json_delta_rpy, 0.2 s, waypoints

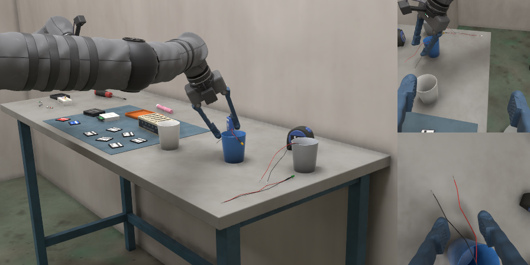R 728 124 926, 47 16 -87, 86 -32 41, 40. L 457 341 1065, 35 -81 -46, -94 -32 -15, 124. Camera 141 -1103 1296, 37 89 -27, 92 -39 -4

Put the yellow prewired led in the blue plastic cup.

{"right": {"position": {"x": 3.2, "y": -1.8, "z": -7.8}, "rotation": {"roll": 0.0, "pitch": -0.1, "yaw": 0.0}}, "left": {"position": {"x": 0.0, "y": 0.1, "z": 0.1}}}
